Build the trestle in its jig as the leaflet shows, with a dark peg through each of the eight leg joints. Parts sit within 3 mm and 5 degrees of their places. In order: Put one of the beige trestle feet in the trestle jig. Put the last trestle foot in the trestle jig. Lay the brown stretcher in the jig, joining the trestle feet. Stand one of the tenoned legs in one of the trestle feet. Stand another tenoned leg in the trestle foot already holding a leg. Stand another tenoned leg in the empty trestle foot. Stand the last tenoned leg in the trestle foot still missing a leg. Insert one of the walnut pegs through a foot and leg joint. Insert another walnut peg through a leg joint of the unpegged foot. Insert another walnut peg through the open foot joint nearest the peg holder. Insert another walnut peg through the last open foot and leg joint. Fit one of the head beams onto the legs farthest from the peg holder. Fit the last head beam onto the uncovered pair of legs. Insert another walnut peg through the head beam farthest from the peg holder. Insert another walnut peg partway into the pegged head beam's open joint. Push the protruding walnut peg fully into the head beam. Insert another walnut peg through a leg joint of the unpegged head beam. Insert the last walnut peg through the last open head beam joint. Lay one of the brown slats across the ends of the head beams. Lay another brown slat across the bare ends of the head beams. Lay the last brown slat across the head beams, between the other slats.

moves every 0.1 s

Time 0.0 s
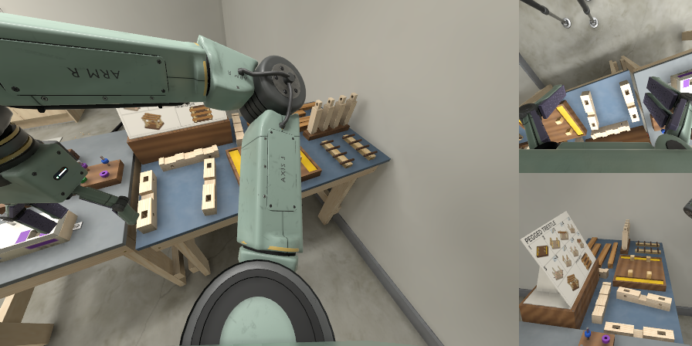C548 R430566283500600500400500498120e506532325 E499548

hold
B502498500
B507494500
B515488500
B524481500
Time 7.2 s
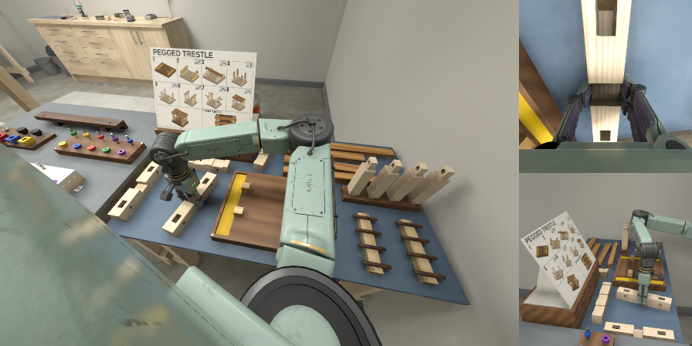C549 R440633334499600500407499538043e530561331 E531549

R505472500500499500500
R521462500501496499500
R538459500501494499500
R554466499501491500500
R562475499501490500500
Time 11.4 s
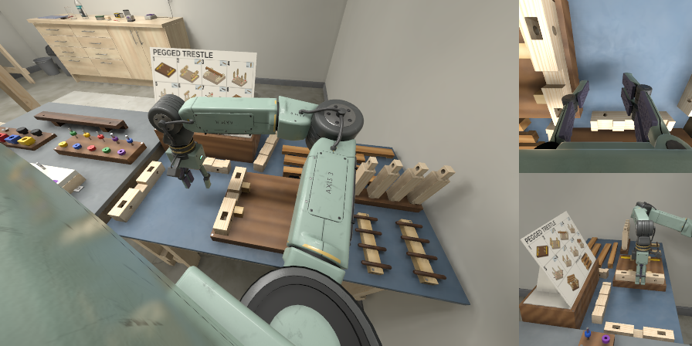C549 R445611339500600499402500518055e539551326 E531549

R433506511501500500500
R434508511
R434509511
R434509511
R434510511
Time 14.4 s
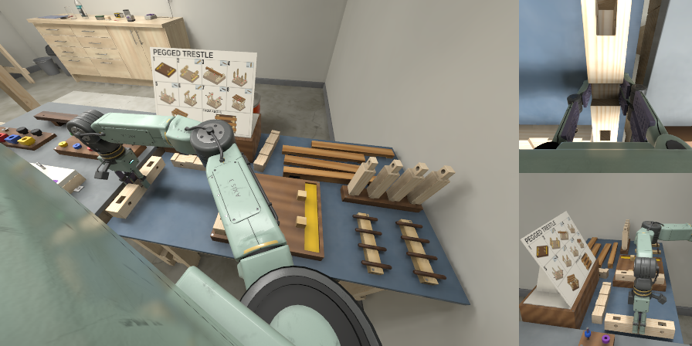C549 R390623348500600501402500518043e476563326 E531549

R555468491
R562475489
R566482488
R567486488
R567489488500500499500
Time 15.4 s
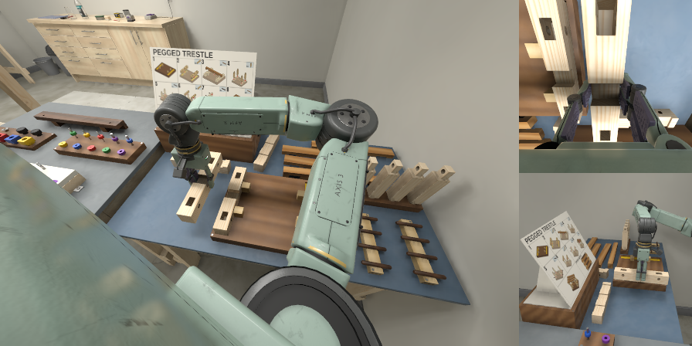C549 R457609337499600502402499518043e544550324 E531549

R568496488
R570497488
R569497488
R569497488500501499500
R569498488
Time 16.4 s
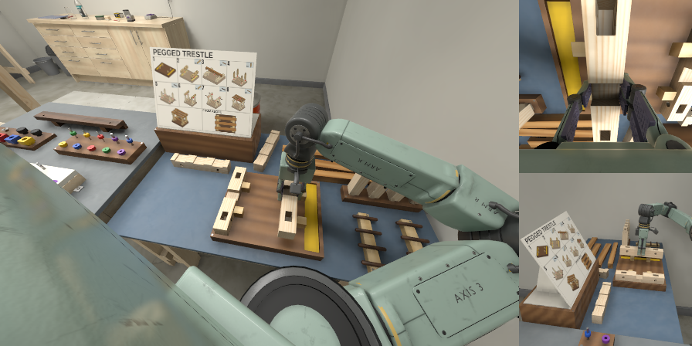C549 R528609324500600502402499518043e595562269 E531549

R560509490e513500439
R550513492e509503449
R533519495e505511469
R516523497501500500500e502514484
R505523499
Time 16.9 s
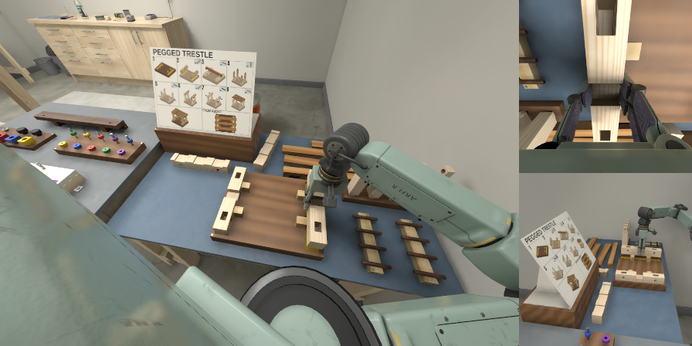C549 R546618321500600503402500518043e599566248 E531549

R501518500
R500511501
hold
hold
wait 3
R498500499
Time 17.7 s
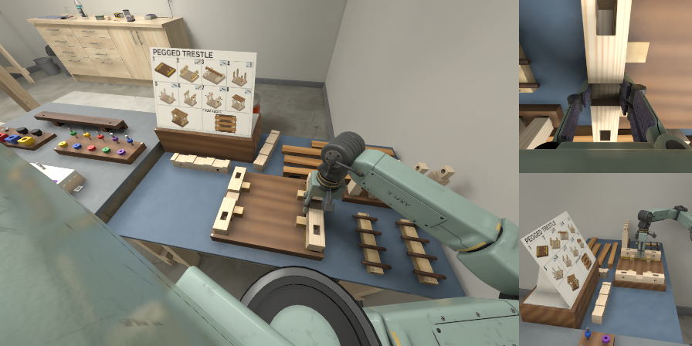C549 R546622321500600503402499518043e600569247 E531549

R498501499
R498503500
R499504500
R499504500
R500503500
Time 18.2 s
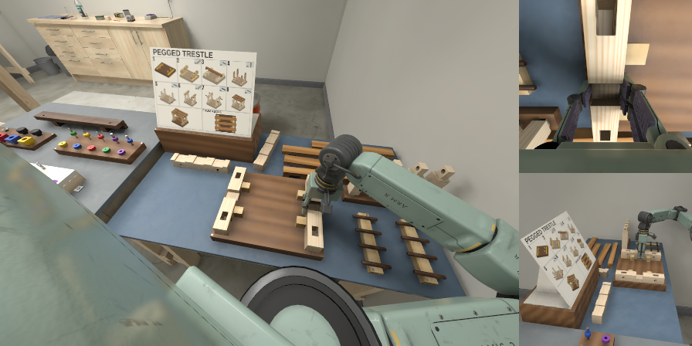C549 R545624321500600503402500518043e600569247 E531549

R500503500499500500500
R500503501
R500503501498500500500
R500504500498500500500
R500503500
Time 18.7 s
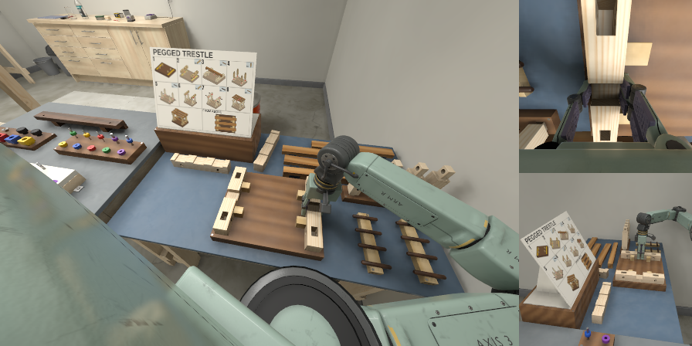C549 R545626321500600500402500518043e600570249 E531549

hold
hold
R500501500500500500514
R500499500
R500490500
R500479500
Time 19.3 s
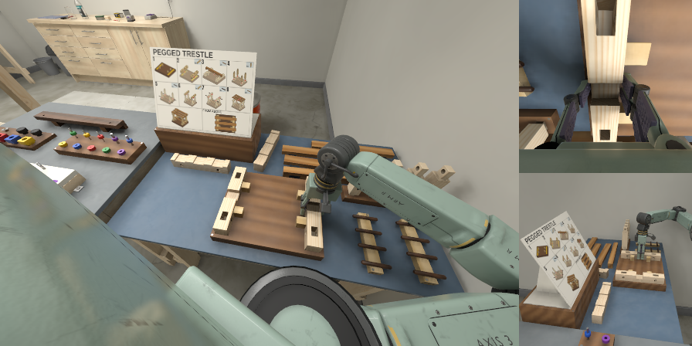C549 R545624321500600500402500518055e600569249 E531549

R501471501500501500500
R503470504499504500488
R508473512499512500500
R513478521500521500500
R518485529500528500500
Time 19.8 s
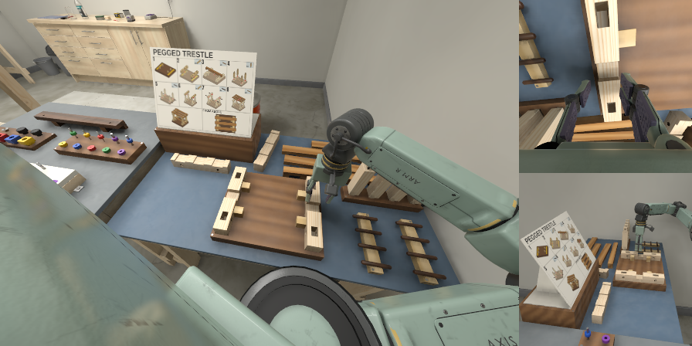C549 R548610326500600500406500534046e599561252 E531549

R520491532500532500500
R521495534500534500500
R522497535501535499500
R522499534501534499500
R522500534501535499500
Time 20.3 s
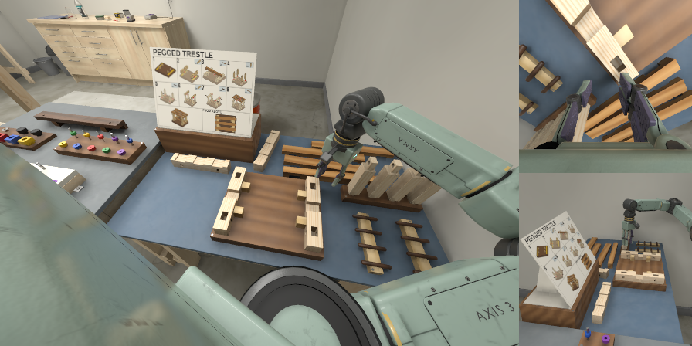C549 R559607343500600500441500581046e596555261 E531549

R521502533500534500500
R521503534500534500500
R521504534501533499500
R519507531501531499500
R515516524501524499500
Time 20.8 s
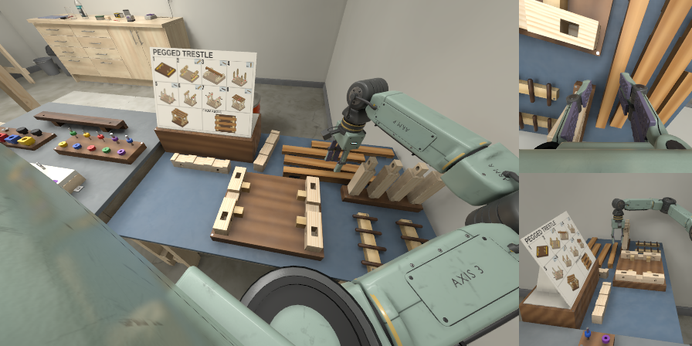C549 R570609360500600499497501600046e593554273 E531549

R511525518501518500500
R507527510501510500500
R503522504500505500500
R501512501
hold
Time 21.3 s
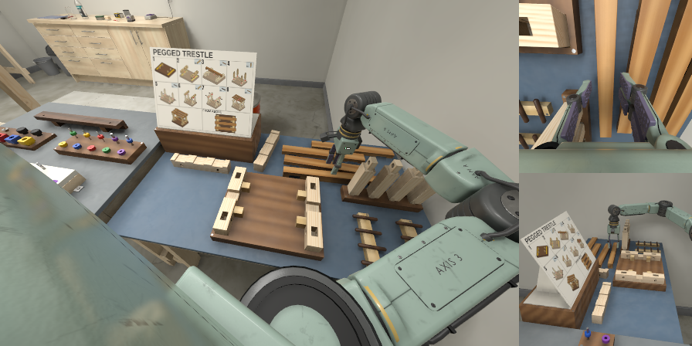C549 R573619365499600499516501599046e592559277 E531549

hold
hold
R500500500
R500502500
R500511500
R500522500
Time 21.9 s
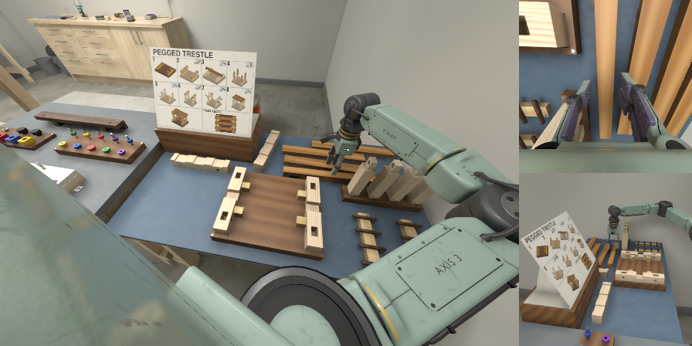C549 R573621365500600500515500599046e592560277 E531549

R500530500
R500531500
R500525500
R499516500501500499476
R499507500
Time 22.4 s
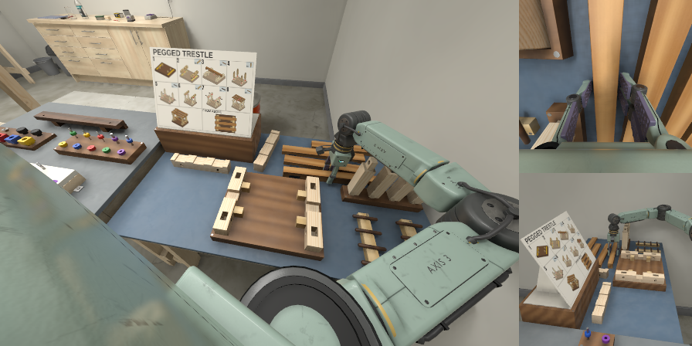C549 R573634365500600500515500599045e593566277 E531549

R500502500
hold
hold
hold
hold
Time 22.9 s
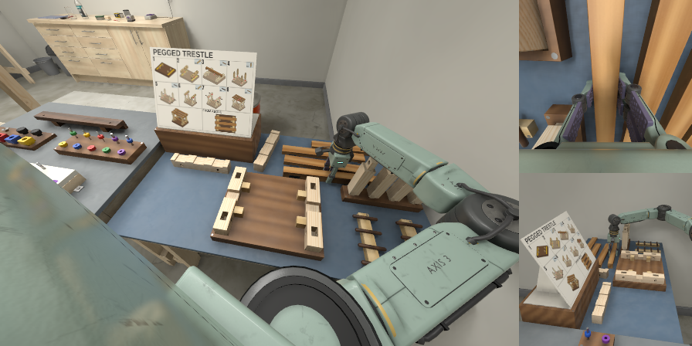C549 R573635365500600500515500599034e593566277 E531549

hold
R500498500
R499488500
R494476501
R479466504
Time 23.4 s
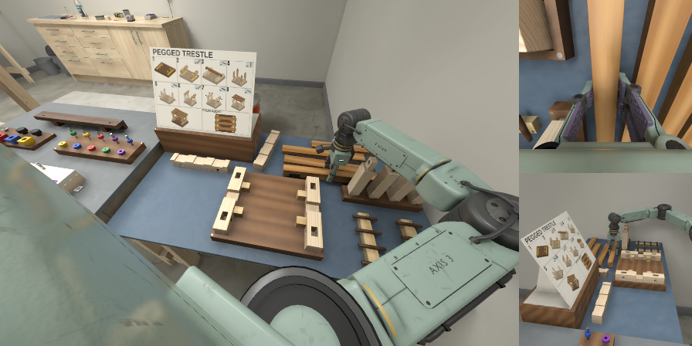C549 R572630365500600501515499599033e593564277 E531549

R461464508
R445466511500500501500
R438474511
R436480511
R436483510
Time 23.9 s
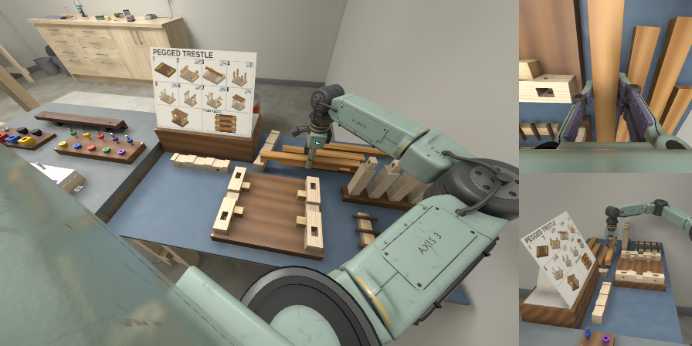C549 R546616370500600500516500599033e586555289 E531549

R436485505500501501500
R441488495
R454490477
R465490459500500501500
R479491445
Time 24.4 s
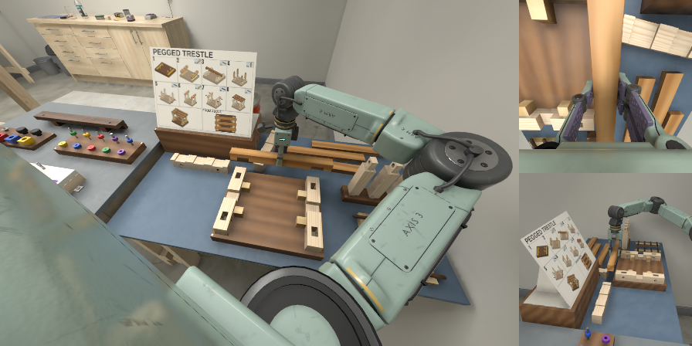C549 R519609363499600501517499599033e579550295 E531549

R485492435
R489495434499501501500
R490499439e517498470
R492505450499501501500
R494511464
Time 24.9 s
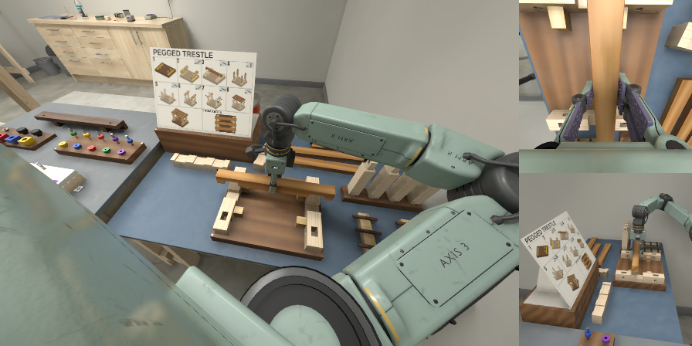C549 R512608333498600501518499598033e587547281 E531549

R497515480
R500516492
R501509499
hold
R500499500
hold
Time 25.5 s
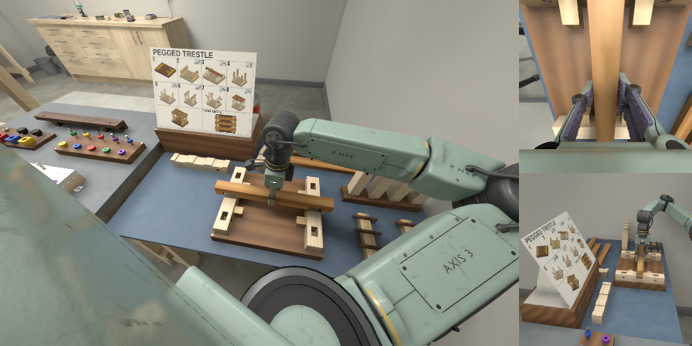C549 R511614327498600500518500598033e589549279 E531549

hold
R500500501
R499501501
R499503500
R499504500
R500505500
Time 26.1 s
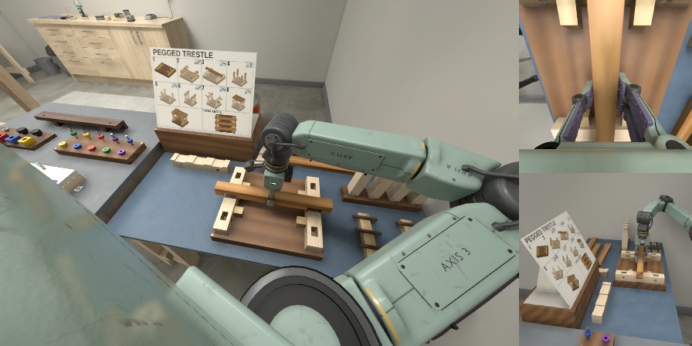C549 R511616328498600500518500598033e589550279 E531549

R500505500
R500505499
R500505500
R500505500
R500505500
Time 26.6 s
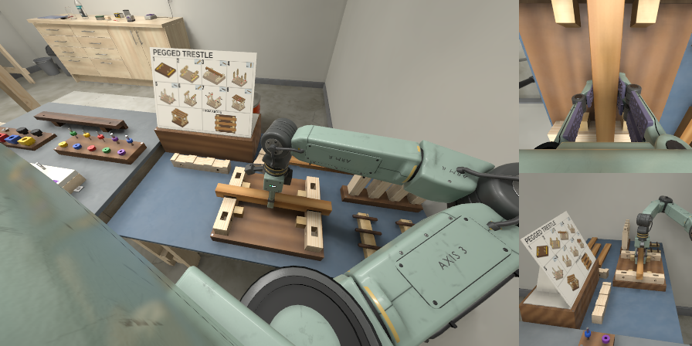C549 R511619327498600500518500598033e589551280 E531549

R500504500
R499503500
hold
R500500500500500499500
R501500499500499499500
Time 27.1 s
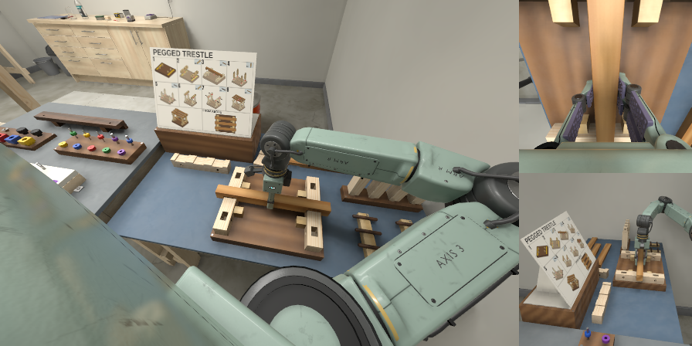C549 R511620328499600501518500598033e589551281 E531549

R501501499500499499500
R500500499500499499500
R500500501500501499500
R500500502
R500502502
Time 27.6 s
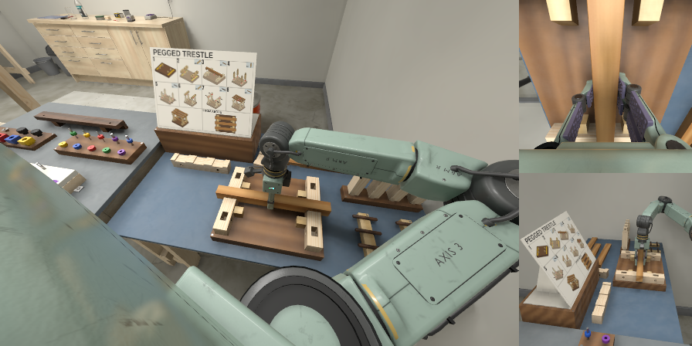C549 R511621328500600500518500598033e588551281 E531549

R500504500
R500505500
R500505499
R500505499
R500505499
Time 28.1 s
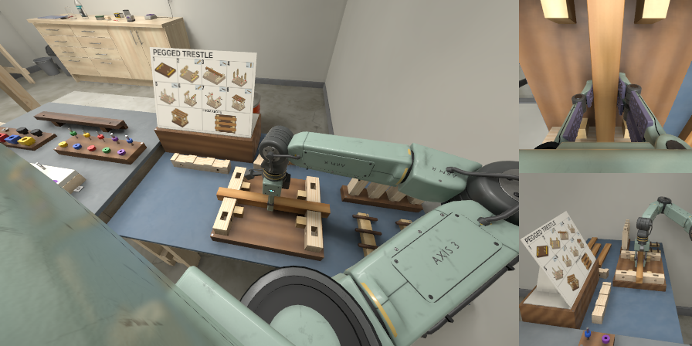C549 R511624328500600501518499598033e588552282 E531549

R500505500
hold
hold
R500501500500500501514
R500498500
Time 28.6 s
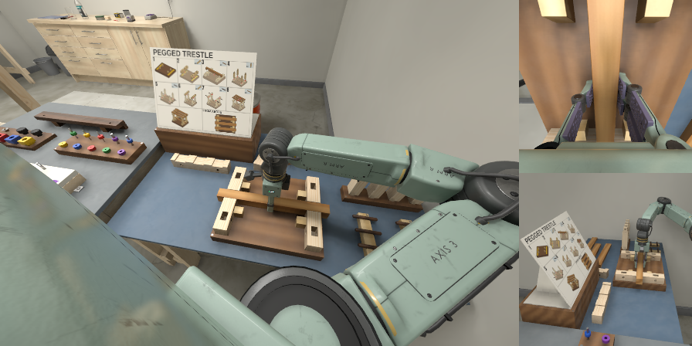C549 R511625328500600500518500598038e588552282 E531549

R500489500
R501478500
R503470500
R509466502500500500504
R525462506
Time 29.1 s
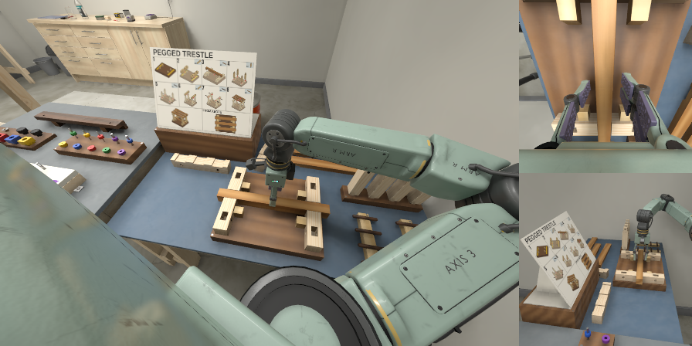C549 R513611328500600501518499598052e589548278 E531549

R542460509
R555463511
R560467513
R562471513499500499500
R564472513
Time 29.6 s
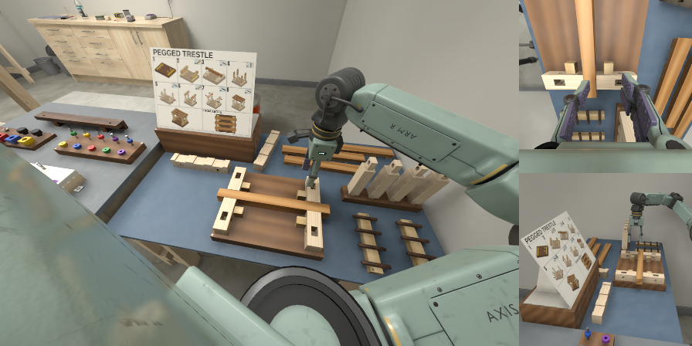C549 R542593334499600500518500598052e594546262 E531549

R566474514
R566476514
R567478514
R567480514
R560487512
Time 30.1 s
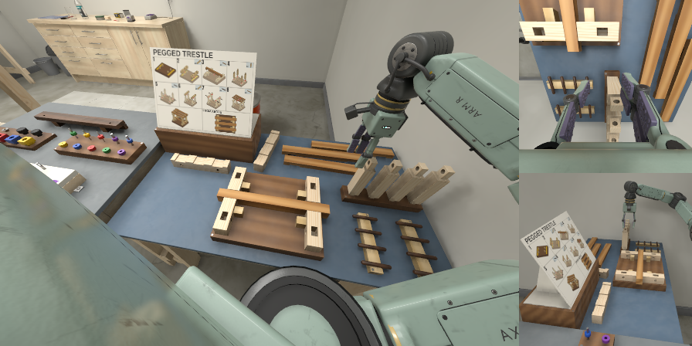C549 R576581341499600500518500598052e595546256 E531549

R552494511e498495502
R535503508e497491499
R521509505e498494498
R509508502
hold
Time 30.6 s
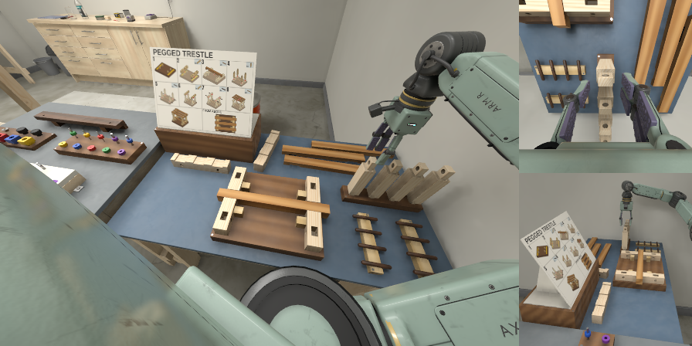C549 R589583344500600500518500598052e594544256 E531549

hold
hold
R500512500
R500525500
R500534500
